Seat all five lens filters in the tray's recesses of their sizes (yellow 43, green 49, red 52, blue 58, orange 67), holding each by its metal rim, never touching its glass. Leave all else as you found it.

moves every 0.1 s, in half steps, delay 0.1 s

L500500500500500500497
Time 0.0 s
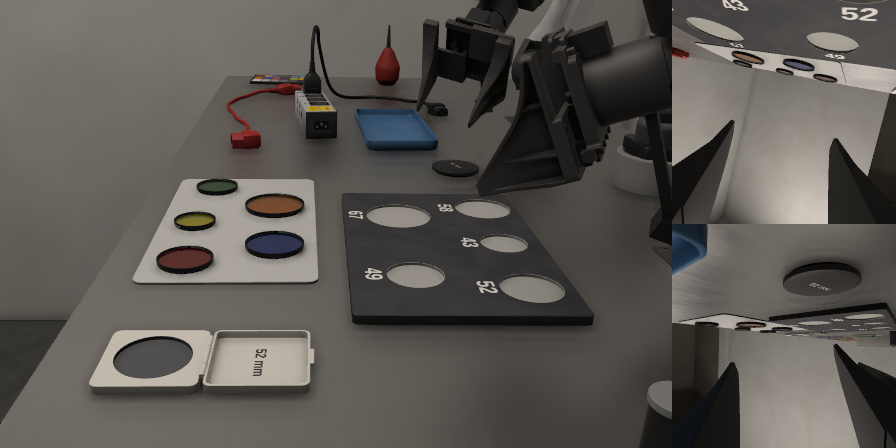C522 R542547484453544423588515455075 L535544394418539542457508410075

L492502503498498498500
L477504508497496494500
L455508514495494489500
L434512520493492483500
L417518527492488479500
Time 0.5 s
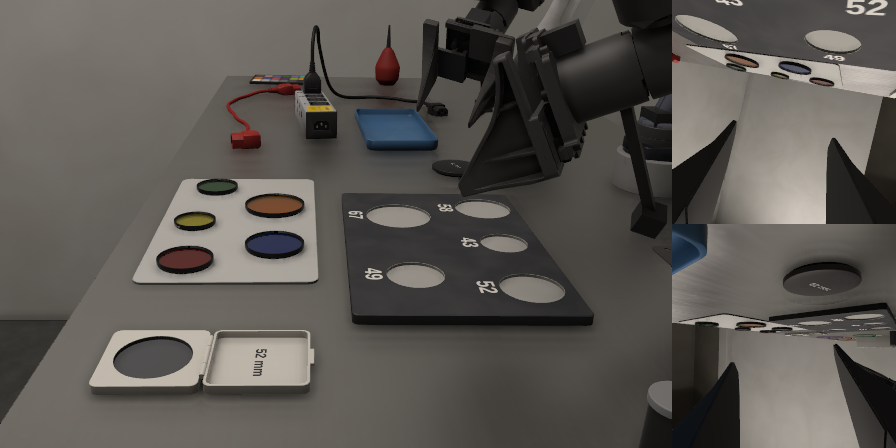C522 R542547484453544423588515455075 L526546397420547538462509408072

L407522532490486477500
L400530535488484473500
L398534537488486473500
L400540539488486473500
L406546542489486471500
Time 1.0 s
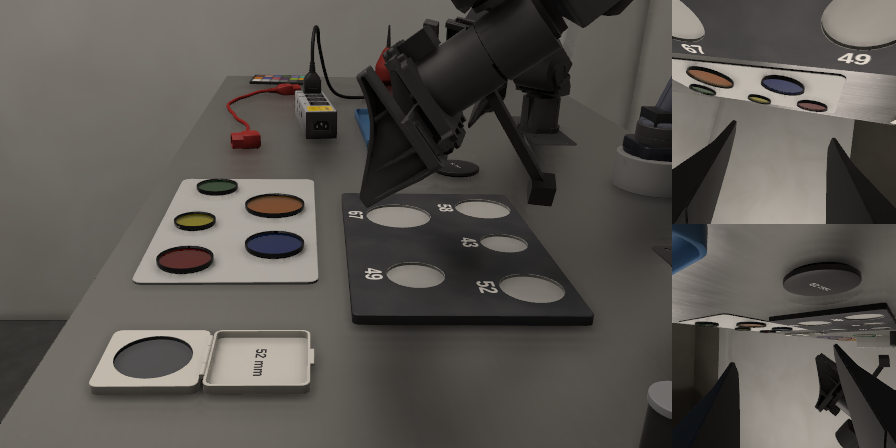C522 R542547484453544423588515455075 L505552405427564524474507404072

L418548537489486471500
L433546530490488475500
L454540518494492481500
L473530510495496488500
L488520505497498492500
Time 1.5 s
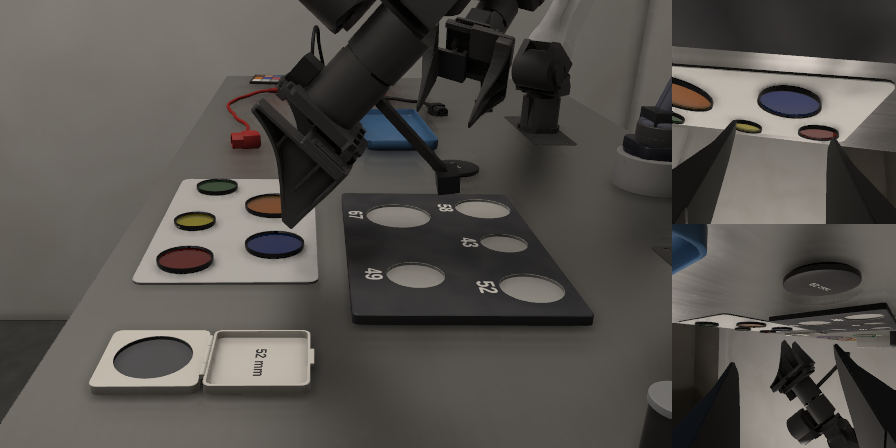C522 R542547484453544423588515455075 L491561410437576513483503401072

hold
L498504502
hold
hold
L492506499502498500500
L482514494504498500500
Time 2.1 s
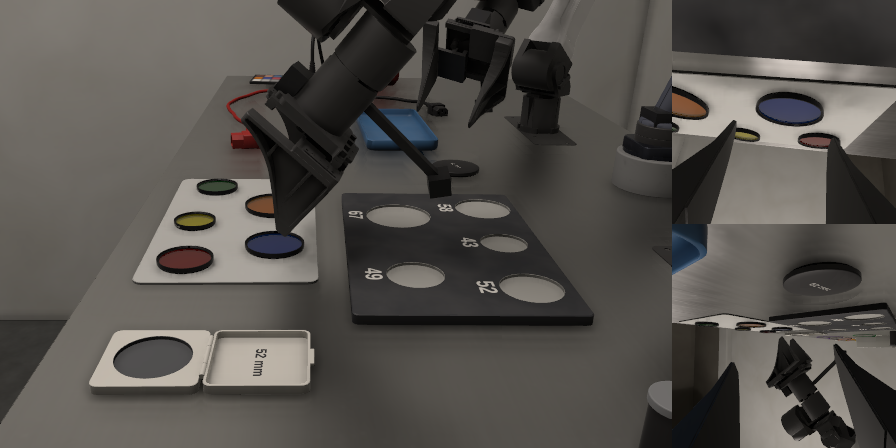C522 R542547484453544423588515455075 L490563410438577513484504401072

L476518496
L474520496
L478518498
L484514501502500502500
L488510499
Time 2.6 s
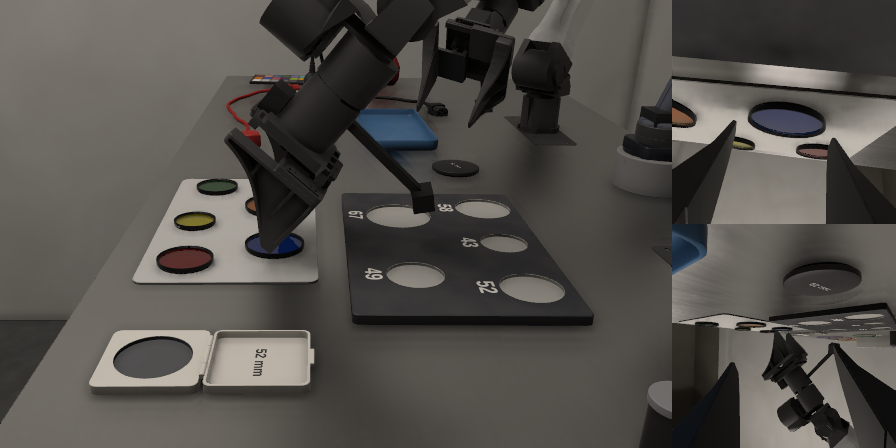C522 R542547484453544423588515455075 L486567410438577514484505401072

hold
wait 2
L504506498500500498500
L510508499498500496486
hold
L508508497498500496500
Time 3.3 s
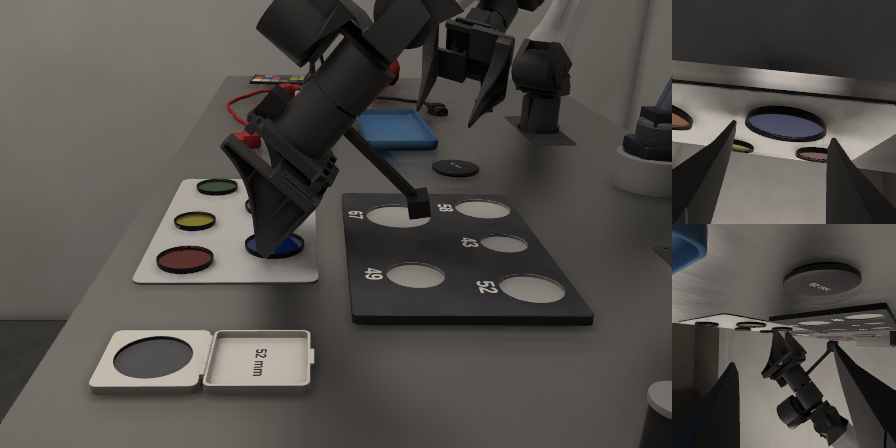C522 R542547484453544423588515455075 L486568410438577514484505401059

L506506497498500496497
L506506497
hold
L506506497500500496496
L506506497500500496508
hold
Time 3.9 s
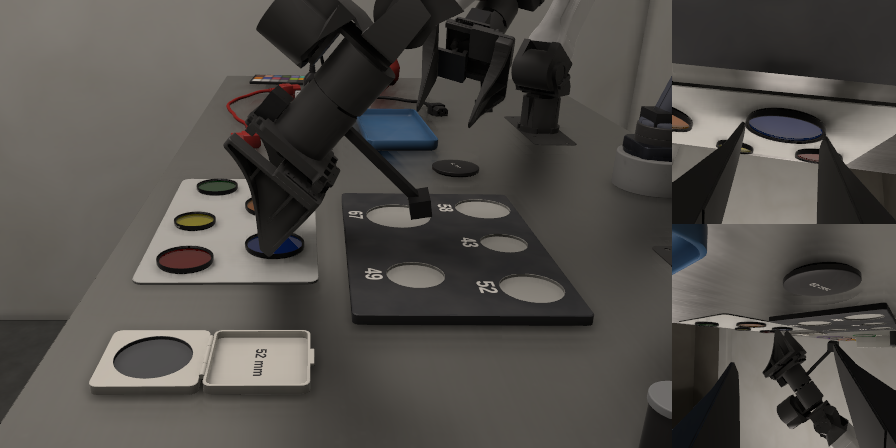C522 R542547484453544423588515455075 L486568410438577514484505401059

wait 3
L512488505498506498500
L521470510498514498500
L543460516498522496500
L562458524498528496500
L588464530498534496500
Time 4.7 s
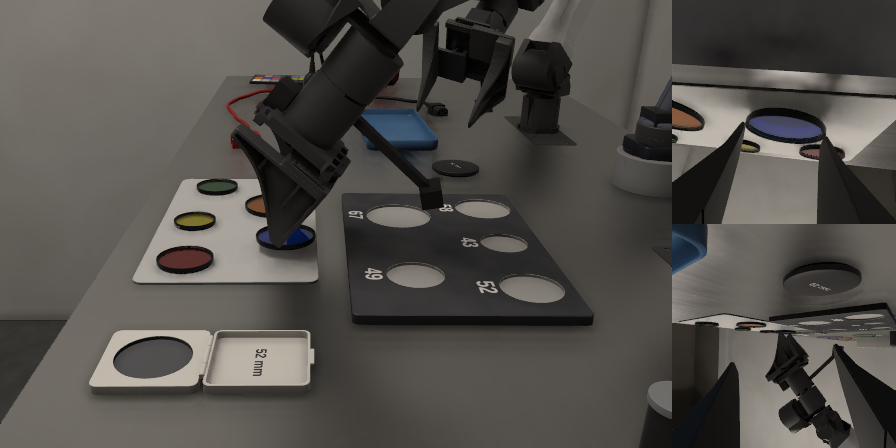C522 R542547484453544423588515455075 L491563412442579519475505403059

L606474532498538498500
L613484535498540496500
L613490537496540496500
L613496541496540496500
L619502543496540496500
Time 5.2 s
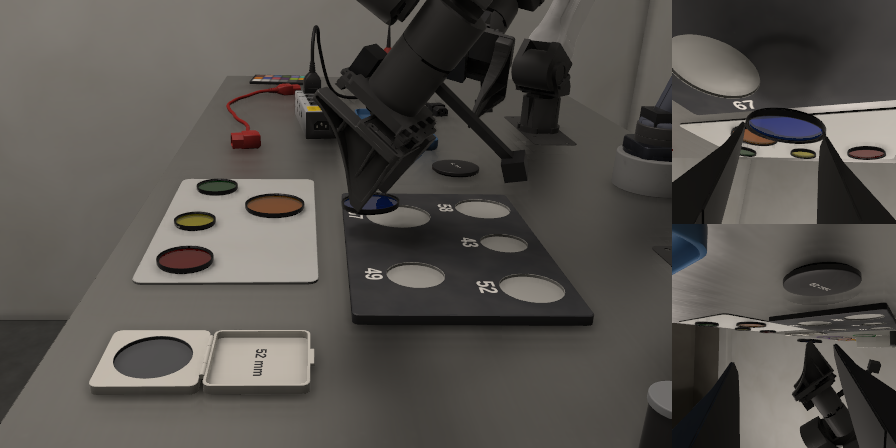C522 R542547484453544423588515455075 L518558420453581535444504417059

L620508545497540494500
L613512542497538494500
L593514539498532496500
L571514535498526498500
L548516528498518500500
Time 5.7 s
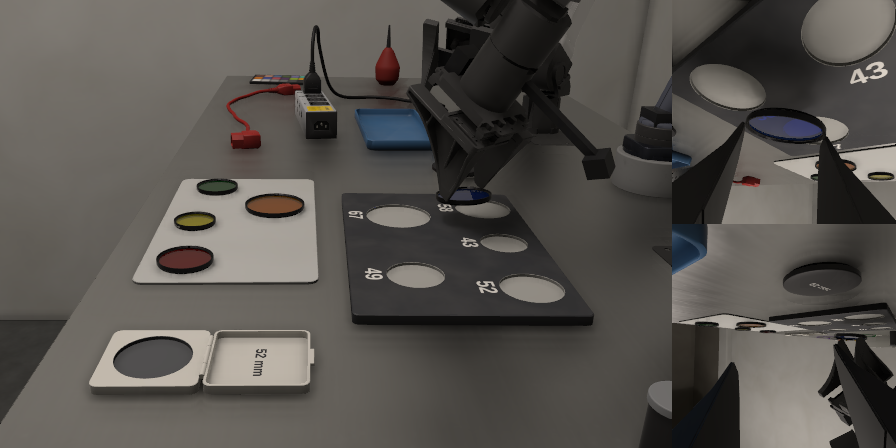C522 R542547484453544423588515455075 L541560430468584544424504436059

L532516523498512498500
L517512512
hold
hold
L500502502
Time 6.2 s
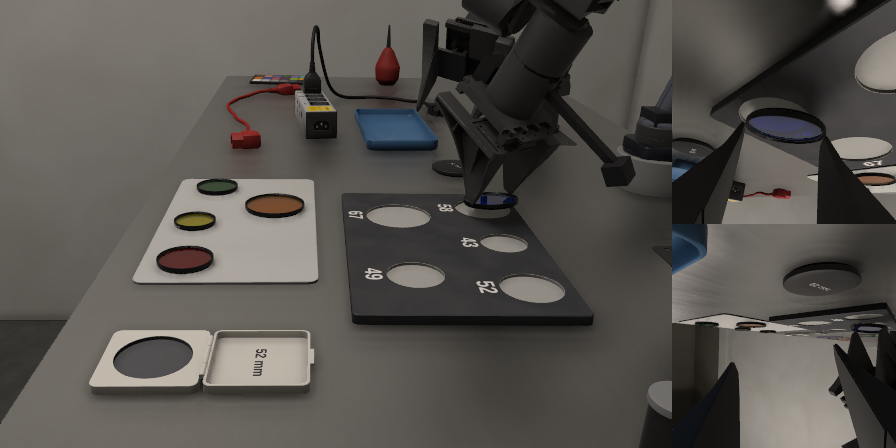C522 R542547484453544423588515455075 L546563433471584545420505440059

hold
L500502504
L495508514
L490516523
L494522524
L499518516500500500500
L497510514
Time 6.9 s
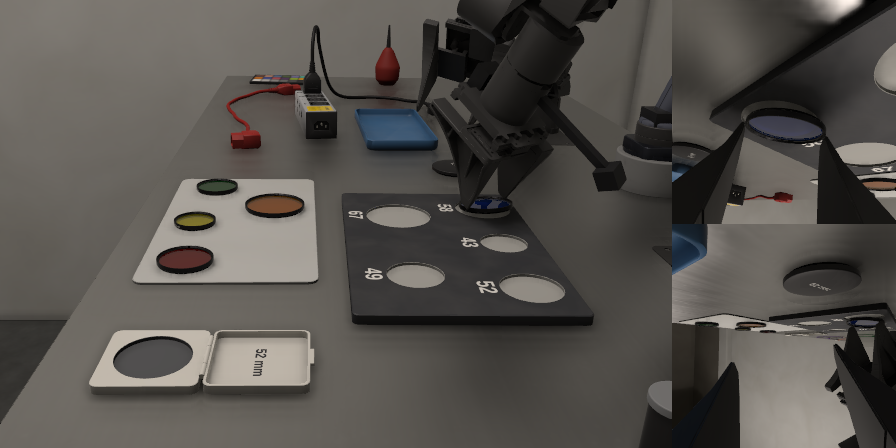C522 R542547484453544423588515455075 L545566436471585545420505440059

L493504511
L497506508
L500508504
L502508502500500500500
hold
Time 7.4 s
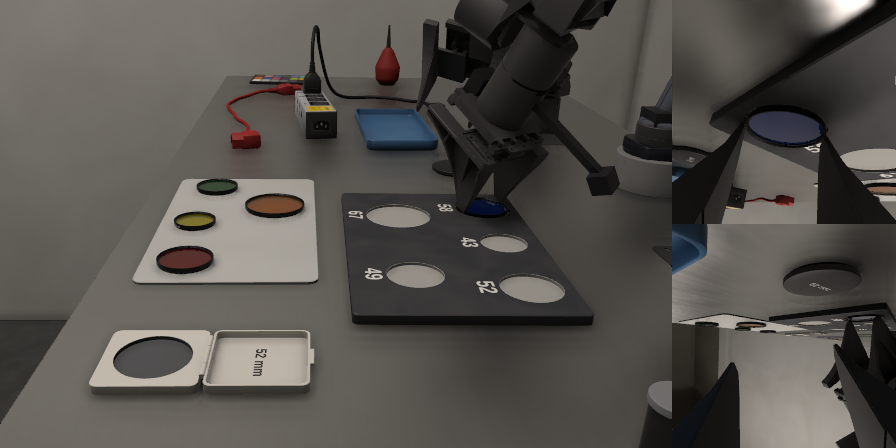C522 R542547484453544423588515455075 L545567438471585545421505439059

L502508502
hold
hold
L500506502500500500510
L500504502
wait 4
L494486499500496502500
L482470498502490502500
L460462498502484502500
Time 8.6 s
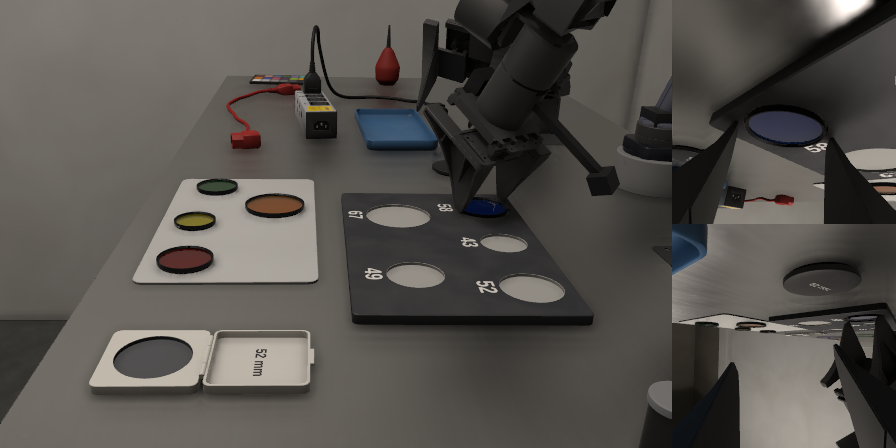C522 R542547484453544423588515455075 L544565437470585544422505437069

L434464498504480504506
L410470498503476506500
L396478496503474506500
L388488498503474506500
L382494497505472507500
